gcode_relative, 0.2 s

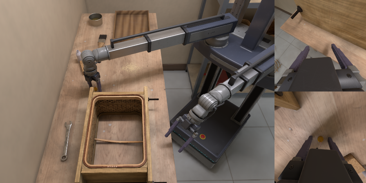R 758 -500 16, 0 0 -100, 25 -97 0, 56. L 732 49 73, 64 -11 -76, -17 -99 0, 80. Camera 1153 228 966, -45 -44 -78, -70 72 0

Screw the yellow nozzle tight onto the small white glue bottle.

T1 G91 G1 X1.1 Y-0.2 Z0.0 A0.0 B0.1 C0.0 S15.5
